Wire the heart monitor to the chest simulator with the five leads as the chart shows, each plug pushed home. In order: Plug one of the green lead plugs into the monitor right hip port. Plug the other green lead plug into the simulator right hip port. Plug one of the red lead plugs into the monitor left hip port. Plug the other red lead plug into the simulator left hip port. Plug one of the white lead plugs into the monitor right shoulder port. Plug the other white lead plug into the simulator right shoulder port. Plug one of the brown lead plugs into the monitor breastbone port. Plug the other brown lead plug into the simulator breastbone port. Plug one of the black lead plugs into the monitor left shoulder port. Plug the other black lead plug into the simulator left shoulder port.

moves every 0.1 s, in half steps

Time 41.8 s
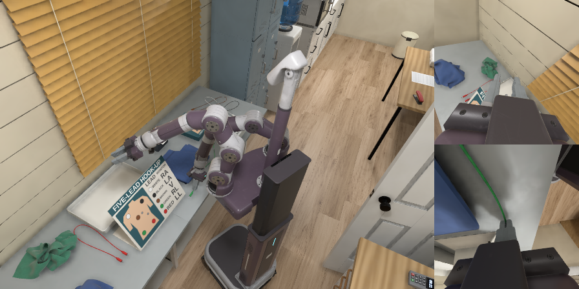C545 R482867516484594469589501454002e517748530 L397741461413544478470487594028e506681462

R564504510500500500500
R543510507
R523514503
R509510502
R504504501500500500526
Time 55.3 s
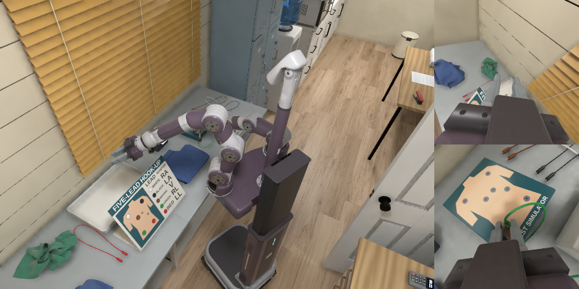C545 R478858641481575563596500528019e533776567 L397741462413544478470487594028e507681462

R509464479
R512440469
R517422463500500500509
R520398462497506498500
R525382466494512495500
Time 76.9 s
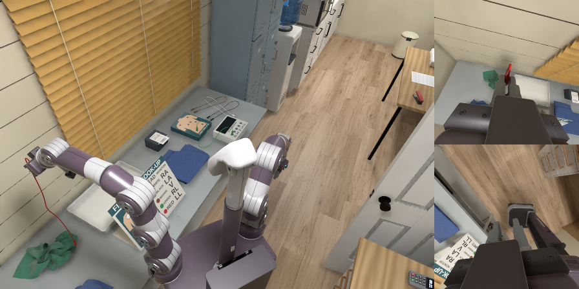C545 R578775471501600503565502424028e551683416 L352701413433568531542500591010e451675368

hold
hold
hold
hold
B500499501
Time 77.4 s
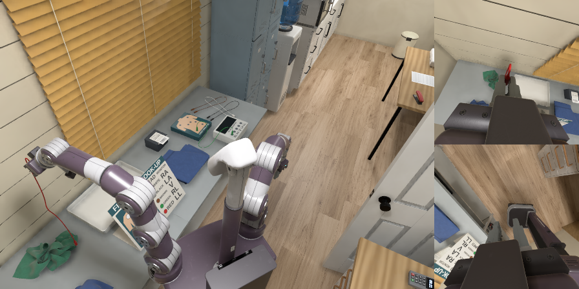C545 R578775471501600503565502424028e551683416 L352701413433568531542500591010e451675368

B499494506
B498484515
B497473525
B496462535
B495454544
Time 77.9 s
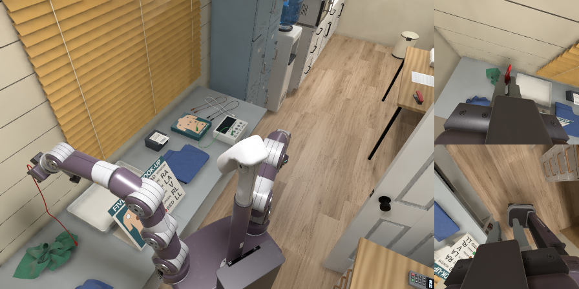C545 R579775478502600504569501427028e558683423 L356701407432568527537500593010e461675368

B495446551
B495439558
B495435561
B495432564
B495432565
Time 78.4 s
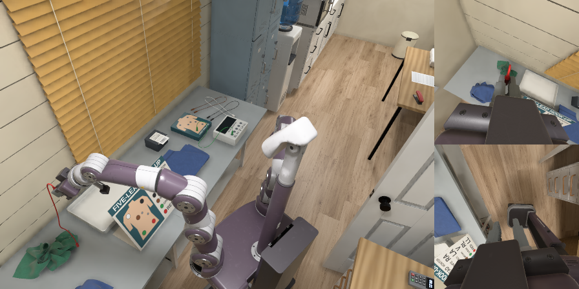C545 R585775503501600504582502443028e575683445 L381701389427568513517500599010e492675371

B495433564
B495436561
B495440556
B495447550
B496455542
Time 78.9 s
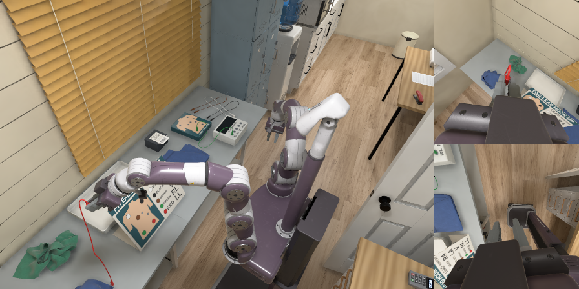C545 R585775534499600503593502464028e587683472 L414700375426567495493500600010e522675382

B497465534
B497475524
B498486514
B499494505
B500495500
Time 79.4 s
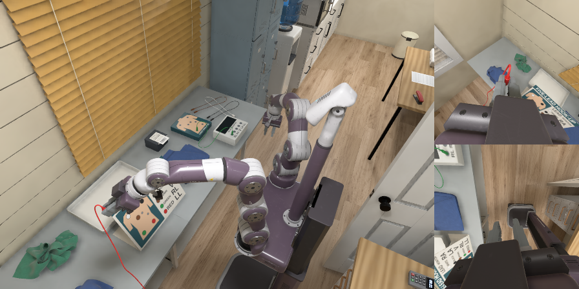C545 R583775544499600503596502471028e589683482 L424700372427568489485500599010e532675387

B500489499
B500481500
B500473500
B500467499
B500461499
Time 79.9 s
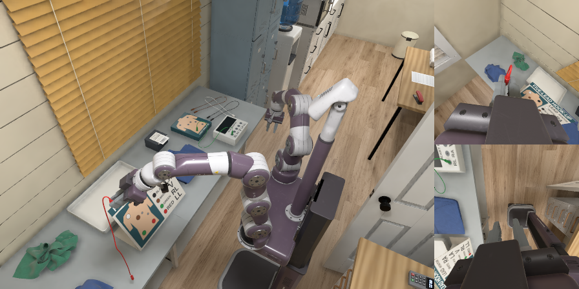C545 R588775553499600503596502471028e595683492 L429700381427568489486500599010e537675397

B500455500
B500450500
B500445500
B500440500
B500436500
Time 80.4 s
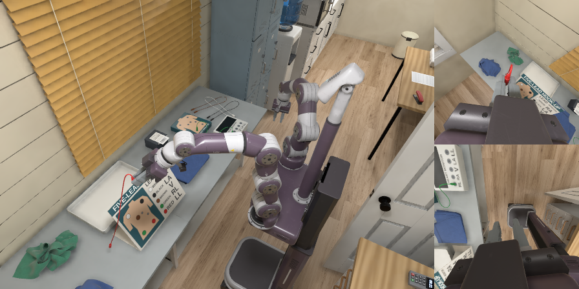C545 R601775577499600504596502471028e608683516 L442701405427568489486500599010e550675421

B500432500
B500430500
B500428500
B500427499
B500426499
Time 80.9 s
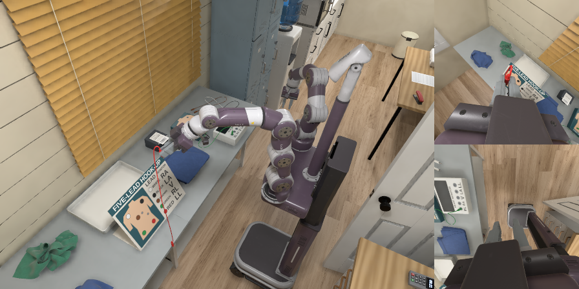C545 R619775610499600504596502471028e626683548 L460701438427568489486500599010e568675454

B500426500
B500426500
B500427500
B500429500
B500432500
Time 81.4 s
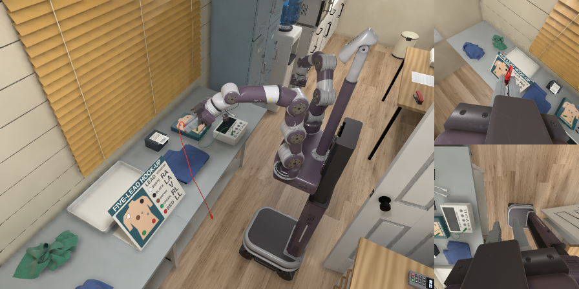C545 R638775644499600503596502471028e645683582 L479700473427568489486500599010e587675488

B500435500
B500439500
B500443500
B500448500
B500454499
